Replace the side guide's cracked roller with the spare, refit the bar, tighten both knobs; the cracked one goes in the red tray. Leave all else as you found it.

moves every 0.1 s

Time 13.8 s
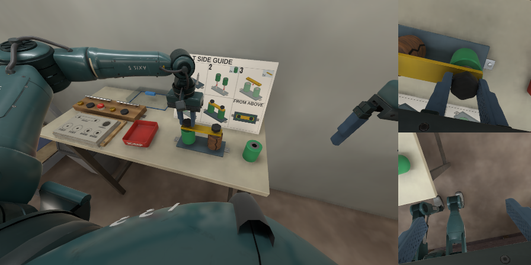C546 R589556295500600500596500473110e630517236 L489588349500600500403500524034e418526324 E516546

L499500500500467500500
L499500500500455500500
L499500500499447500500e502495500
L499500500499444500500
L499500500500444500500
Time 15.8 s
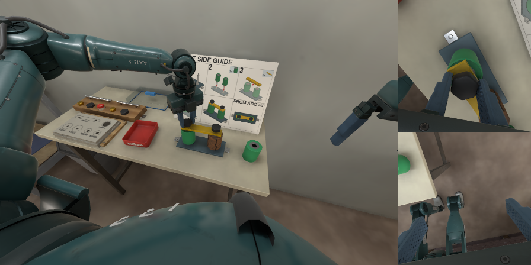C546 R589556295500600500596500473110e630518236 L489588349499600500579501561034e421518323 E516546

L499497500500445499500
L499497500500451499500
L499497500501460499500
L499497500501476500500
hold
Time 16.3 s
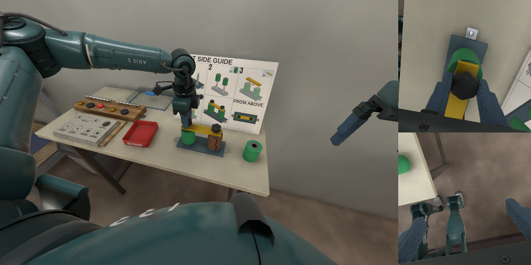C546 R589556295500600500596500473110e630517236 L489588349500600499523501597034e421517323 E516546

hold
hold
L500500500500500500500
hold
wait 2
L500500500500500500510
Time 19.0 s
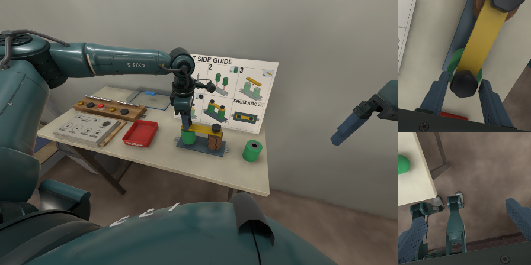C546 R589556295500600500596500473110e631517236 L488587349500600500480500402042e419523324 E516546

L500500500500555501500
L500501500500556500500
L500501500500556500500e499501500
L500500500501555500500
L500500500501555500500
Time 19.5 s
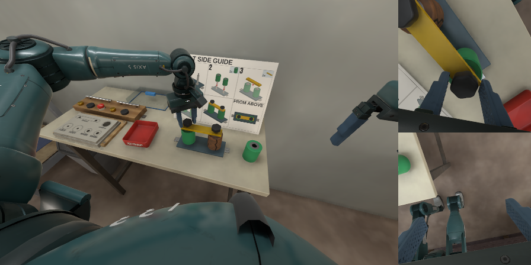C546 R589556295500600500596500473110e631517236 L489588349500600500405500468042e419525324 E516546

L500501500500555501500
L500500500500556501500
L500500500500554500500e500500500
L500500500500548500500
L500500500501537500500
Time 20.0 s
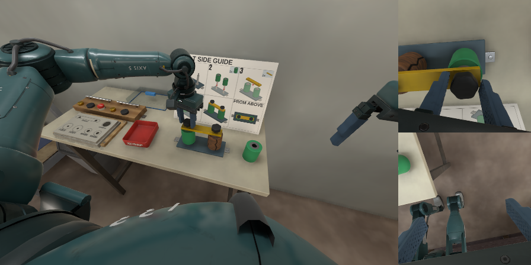C546 R589556295500600500596500473110e631518236 L489588349500600500420500560042e419527324 E516546

L500500500500520500500
L500500500500506500500
hold
L500500500500500500460
L500500500500500500460
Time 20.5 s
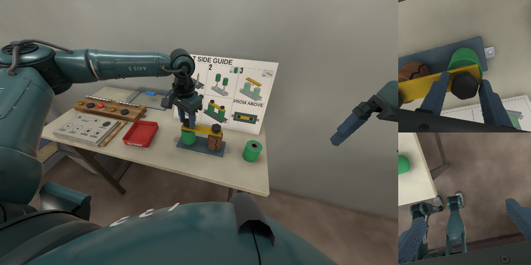C546 R589556295500600500596500473110e631518236 L489588349500600500427500568037e418527324 E516546

L500500500500500500460
hold
hold
hold
L500500500500493500500
L500500500500476500500
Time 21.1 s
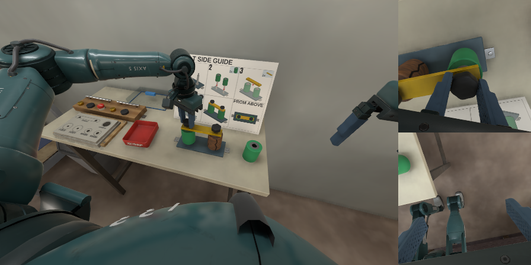C546 R589556295500600500596500473110e631518236 L489588349500600500421500562034e418527324 E516546

L500500500500461500500
L500500500499451500500e502495500
L500500500499446500500
L500500500500445499500
L499500500500445499500
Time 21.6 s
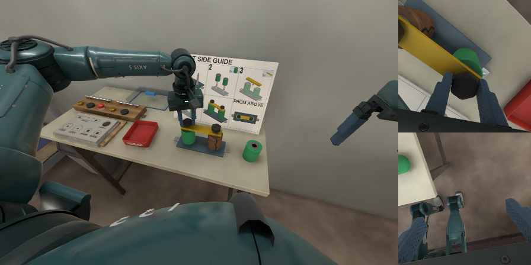C546 R589556295500600500596500473110e630517236 L489588349500600500404500472034e419526324 E516546

L499500500500444499500
L499500500500444499500e499496499
L499500500500444499500
L499500500500444499500
L499500500500445499500
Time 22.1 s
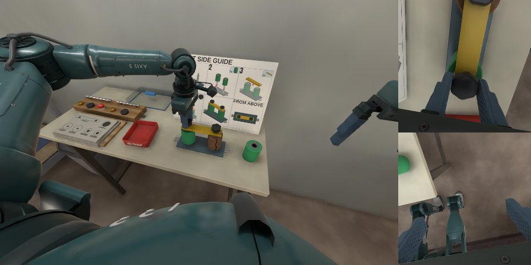C546 R589556295500600500596500473110e630517236 L489588349500600500476500403034e419524324 E516546

L499500500500445499500e500495499
L499500500500444500500
L499500500500444500500
L499500499500445500500
L499500499499445500500e500494499
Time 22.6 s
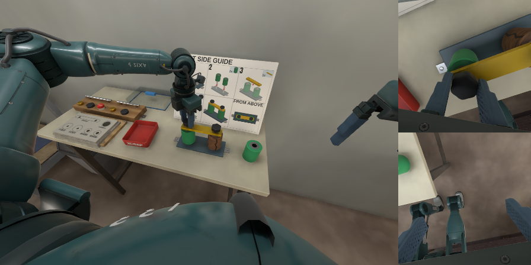C546 R589556295500600500596500473110e631517236 L489588349500600501572500430034e419523324 E516546

L499500499499444500500
L499500499499444499500
L499500499499445499500
L499499499499445499500
L499499499499445499500e499493498
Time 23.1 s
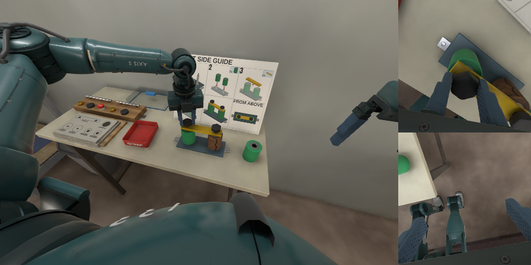C546 R589556295500600500596500473110e630518236 L489588349499600500596501527034e420520323 E516546

L500498499499444498500
L500498499500444498500
L500498499500446499500
L500497499500451499500
L500497499501462499500
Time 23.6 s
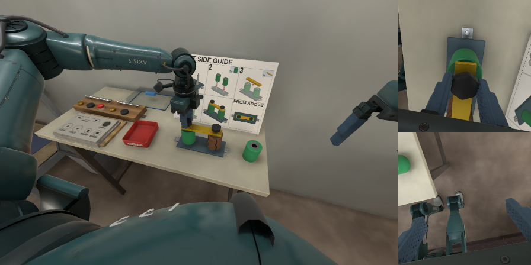C546 R589556295500600500596500473110e631517236 L489588349499600499533501595034e421518323 E516546

L500497500501480499500e499494498
hold
hold
L500500500500500500500
hold
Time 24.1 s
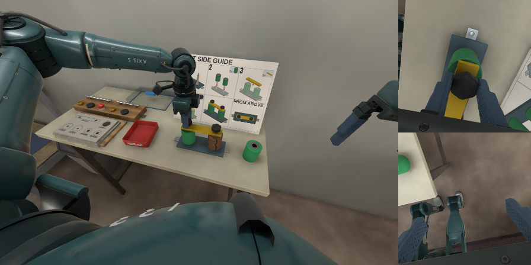C546 R589556295500600500596500473110e631518236 L489588349500600499522501598034e421517323 E516546

hold
hold
L500500500500500500510
L500500500500500500507
hold
hold
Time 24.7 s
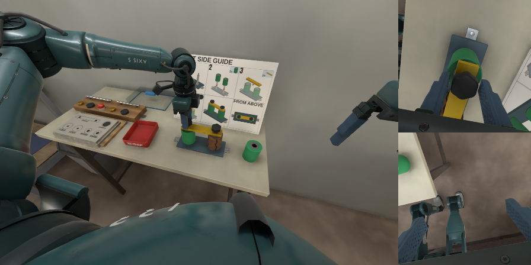C546 R589556295500600500596500473110e631518236 L489588349500600499522501598041e421517323 E516546

hold
L500499500501512500500
L500498500501530500500
L500498499500543500500
L500499500500551500500
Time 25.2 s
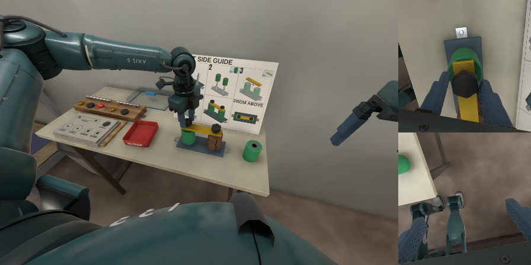C546 R589556295500600500596500473110e631518236 L489587349500600500565500576041e420518323 E516546

L500501500500554500500
L500501500500555500500e498503500
L500500500501555500500
L500500500501556500500
L500500500500556501500
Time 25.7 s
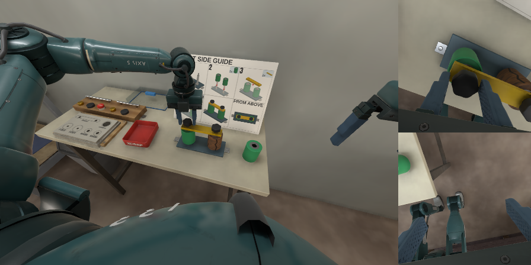C546 R589556295500600500596500473110e631518236 L489587349500600500600500493041e419521323 E516546

L500500500500555501500
L500500500501555500500e499501500
L500501500500556500500
L500500500500555500500
L500501500500555500500
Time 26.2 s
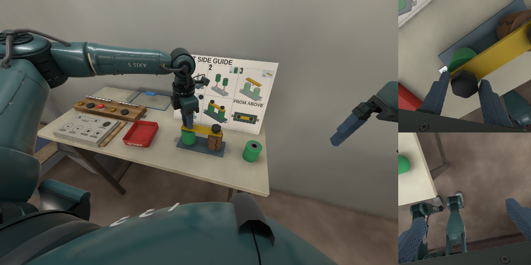C546 R589556295500600500596500473110e631518236 L489588349500600500535500406041e419523324 E516546

L500500500501556500500
L500500500501556500500e500501500
L500500500500555500500
L500500500500555501500
L500500500500555501500
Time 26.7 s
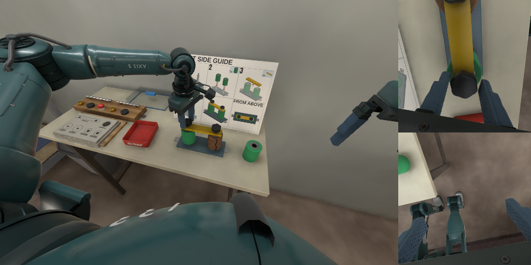C546 R589556295500600500596500473110e631518236 L489587349500600500437500423041e419525324 E516546

L500500500500555500500
L500501500500555500500e500500500
L500501500501556500500
L500500500501556500500
L500500500500555500500
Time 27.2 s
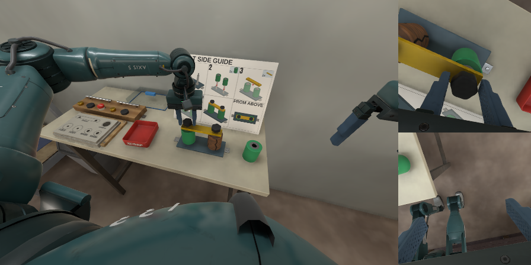C546 R589556295500600500596500473110e631518236 L489588349500600500401500516041e418526324 E516546

L500500500500552501500
L500500500500547501500
L500500500500533500500
L500500500500514500500
L500500500
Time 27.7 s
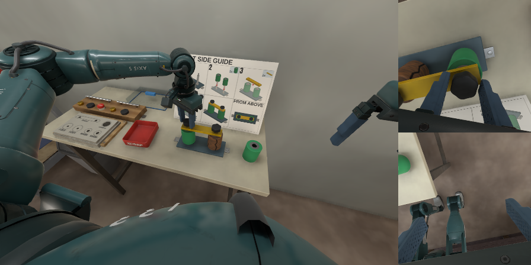C546 R589556295500600500596500473110e631518236 L489588349500600500427500568041e419528324 E516546

L500500500500500500460
hold
L500500500
hold
hold
L500500500500489500500e499495499
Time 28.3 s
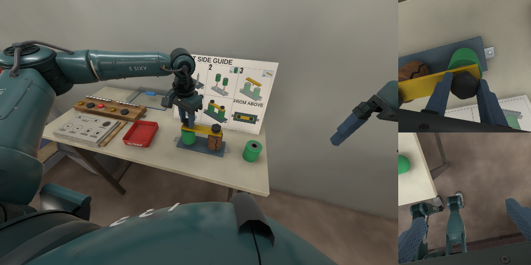C546 R589556295500600500596500473110e631518236 L489588349500600500427500568034e419528324 E516546

L500500500500471500500
L500500500500457500500
L500500500500449500500
L500500500500446499500
L500500500500445499500e499496499
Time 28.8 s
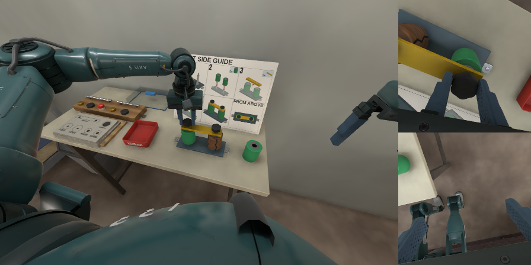C546 R589556295500600500596500473110e631517236 L489588349500600500400500496034e419526324 E516546

L499500500500445499500
L499500500500445499500
L499500500500444499500
L499500500500444499500e499496499
L499500500500444499500
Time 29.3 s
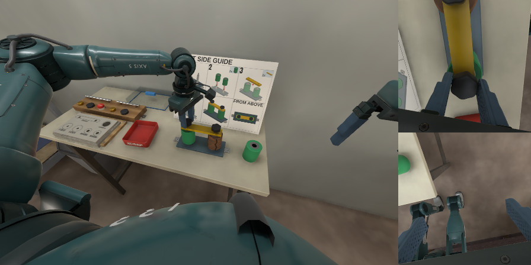C546 R589556295500600500596500473110e630517236 L489588349500600500453500412034e419525324 E516546

L499500500500444499500
L499500500500445499500e500495499
L499500500500445500500
L499500500499444500500
L499500499499444500500
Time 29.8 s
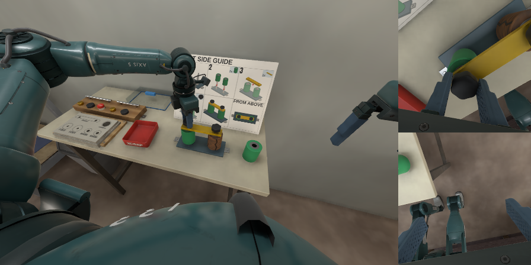C546 R589556295500600500596500473110e630517236 L489587349500600500552500415034e419523324 E516546

L499500499499445500500
L499500499499444499500e500494499
L499500499499444499500
L499499499499445499500
L499499499499445499500
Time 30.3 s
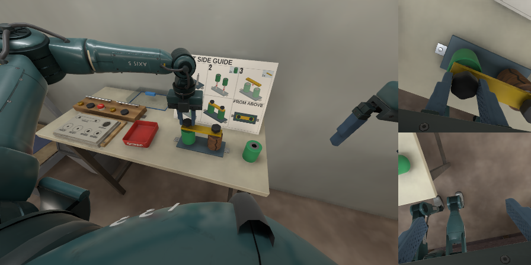C546 R589556295500600500596500473110e630518236 L489588349499600501600501502034e420520323 E516546

L499499499499444499500e499494498
L500498499500444499500
L500498499500445499500
L500498499500448499500
L500497499500453499500
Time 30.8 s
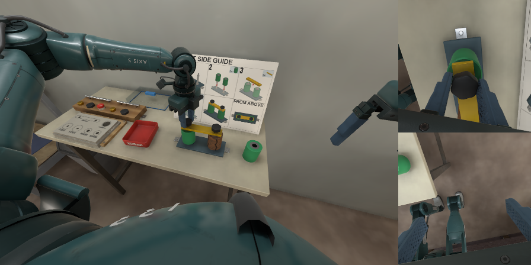C546 R589556295500600500596500473110e631517236 L489587349499600500550501587034e421518323 E516546

L500497499500467499500
L500497500500485499500
hold
hold
L500500500500500500500
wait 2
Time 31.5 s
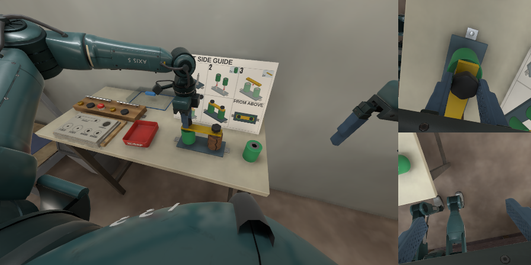C546 R589556295500600500596500473110e631517236 L489587349500600499522501597034e421518323 E516546

hold
L500500500500500500510
L500500500500500500507
hold
hold
L500500499500502500500
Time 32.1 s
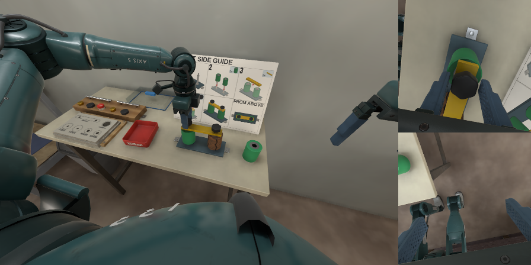C546 R589556295500600500596500473110e631518236 L489587349500600499522501598041e421518323 E516546

L500499499501517500500
L500498500501534500500
L500499500500546500500
L500500500500552500500
L500500500500554500500
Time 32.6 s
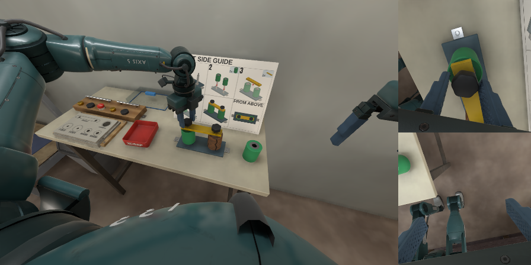C546 R589556295500600500596500473110e631518236 L489587349500600500576500565041e420520323 E516546

L500500500501555500500e499502500
L500501500501555500500
L500500500500556500500
L500501500500556501500
L500501501501555501500
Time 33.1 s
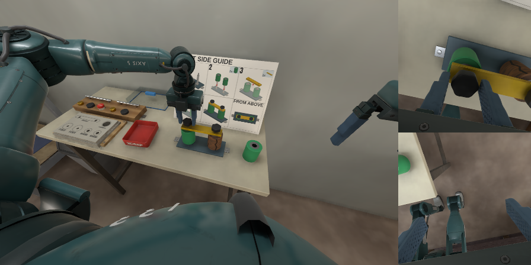C546 R589556295500600500596500473110e631517236 L489587349500600500594500467041e419522323 E516546

L500501500501555500500e499502500
L500500500500556500500
L500500500500556500500
L500500500500555500500
L500501500500555500500e499501500
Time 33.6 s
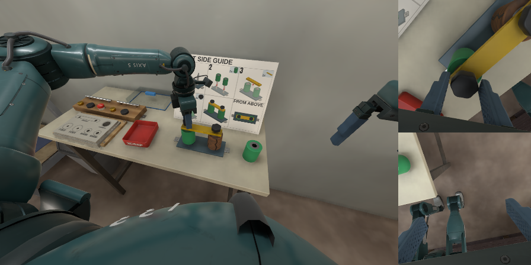C546 R589556295500600500596500473110e631517236 L489587349500600500519500402041e419524324 E516546

L500501500501555500500
L500500500501556500500
L500500500500556501500
L500500500500555501500
L500501500500555500500
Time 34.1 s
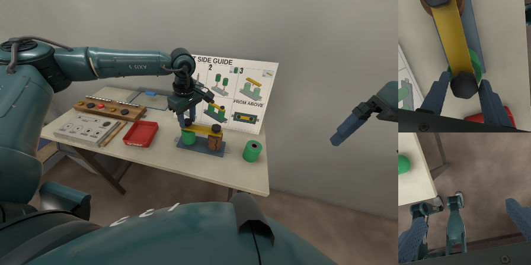C546 R589556295500600500596500473110e631518236 L489588349500600500425500434041e419526324 E516546

L500501500500555500500e500501500
L500500500501555500500
L500500500501556500500
L500501500500555500500
L500501500500550501500
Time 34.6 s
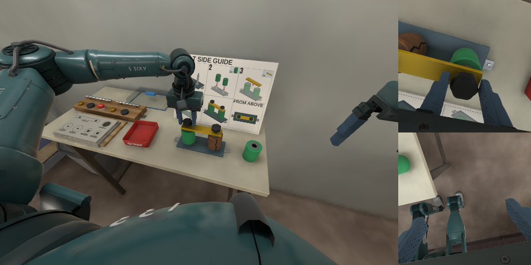C546 R589556295500600500596500473110e631518236 L489588349500600500405500532041e418528324 E516546

L500500500501544501500e501498500
L500500500500528500500
hold
L500500500500501500500
L500500500500500500460
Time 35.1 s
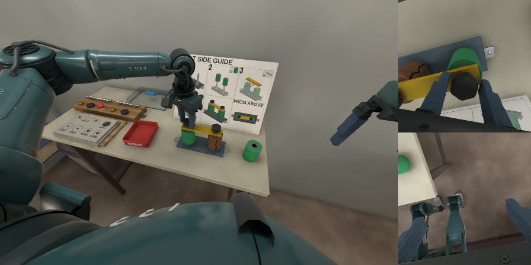C546 R589556295500600500596500473110e631518236 L489588349500600500427500568041e419528324 E516546

hold
hold
hold
L500500500500497500500
L500500500500483500500
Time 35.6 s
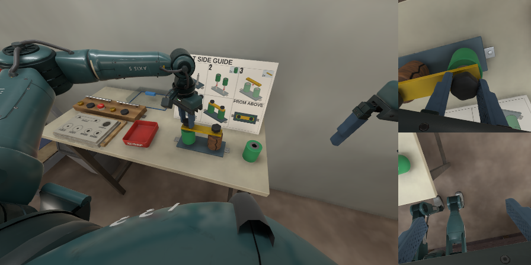C546 R589556295500600500596500473110e631518236 L489588349500600500427500568034e418528324 E516546

L500500500500467500500
L500500500500454500500
L500500500500448500500
L500500500500445500500e499495499
L500500500500444499500
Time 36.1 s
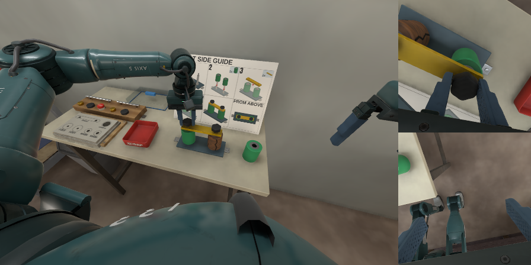C546 R589556295500600500596500473110e631518236 L489588349500600500400500490034e419527324 E516546

L500500500499445499500
L499500500499445499500
L499500500500444499500e499496499
L499500500500444500500
L499500500500444500500
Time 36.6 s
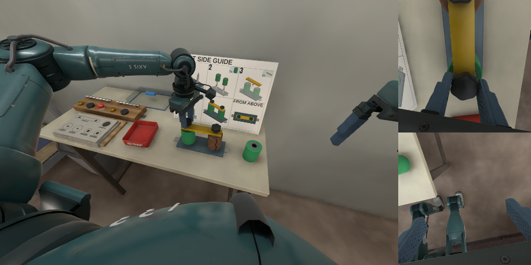C546 R589556295500600500596500473110e630517236 L489588349500600500458500409034e419525324 E516546

L499500500500444500500
L499500500500445500500e500495499
L499500500500445499500
L499500500500444499500
L499500499499444500500
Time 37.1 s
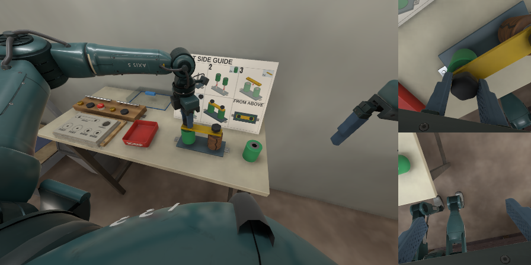C546 R589556295500600500596500473110e630517236 L489587349500600501558500418034e419523324 E516546

L499500499499445500500e500494499
L499500499499445499500
L499500499499444499500
L499499499499444499500
L499499499499445499500
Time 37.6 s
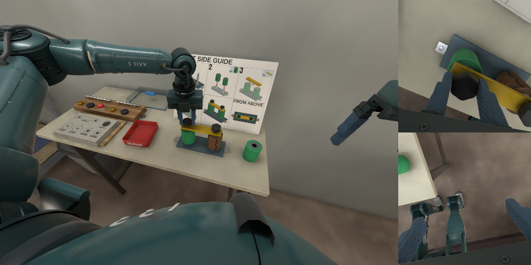C546 R589556295500600500596500473110e630517236 L489587349499600501600501509034e420521323 E516546

L500498499499445498500e500495499
L500498499500444498500
L500498499500445499500
L500497499500449499500e499493498
L500497499500456499500
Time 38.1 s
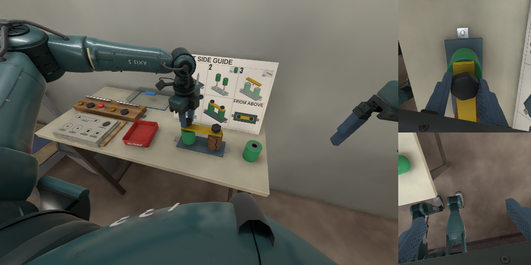C546 R589556295500600500596500473110e631517236 L489588349500600500545501589034e420519323 E516546

L500497500500473499500
L500497500501490499500
hold
hold
L500500500500500500500
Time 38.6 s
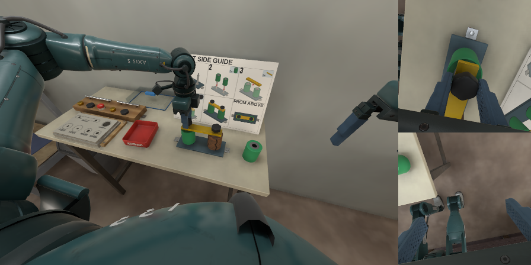C546 R589556295500600500596500473110e631518236 L489588349500600499522501597034e420518323 E516546

hold
hold
hold
L500500499500500500510
L500500500500500500508
L500500500
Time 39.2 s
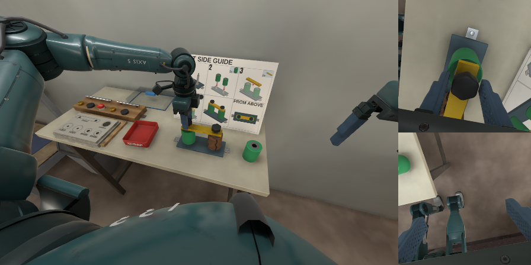C546 R589556295500600500596500473110e631518236 L489588349500600499522500598042e420518323 E516546

hold
L500500499500501500500
L500499500501513500500
L500498500501530500500
L500498500500544500500
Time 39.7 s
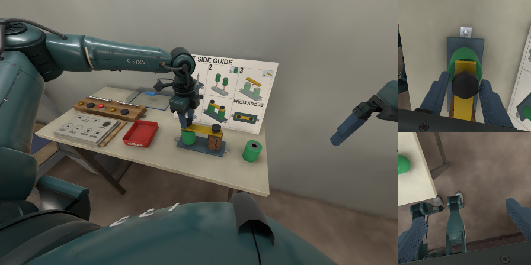C546 R589556295500600500596500473110e631518236 L489587349500600500550500586042e420519323 E516546

L500499500500552500500
L500500500501555500500
L500501500501555501500e499502500
L500500500501555501500
L500500500500555500500
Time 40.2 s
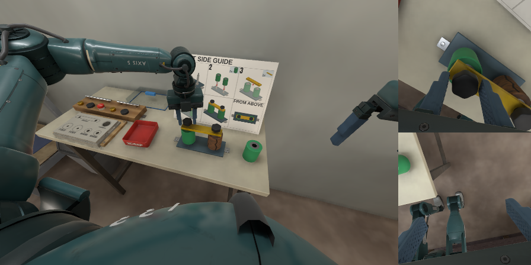C546 R589556295500600500596500473110e631517236 L489587349500600500599500512042e419521323 E516546

L500500500500556500500
L500501501500556500500e499501500
L500500500501555500500
L500500500501555500500
L500500500500555501500
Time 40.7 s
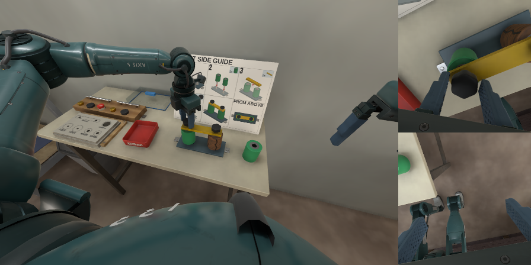C546 R589556295500600500596500473110e631518236 L489587349500600500552500414042e419523324 E516546

L500501500500555501500
L500501500500556500500
L500500500500556500500e499502500
L500500500501555500500
L500500500501555500500
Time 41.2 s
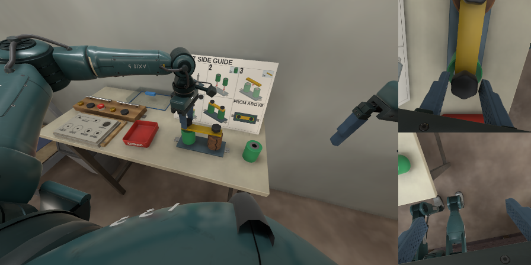C546 R589556295500600500596500473110e631518236 L489587349500600500452500412042e419525324 E516546

L500500500500556500500
L500500500500556500500e500500500
L500500500500555501500
L500500500501555501500
L500501500501555500500
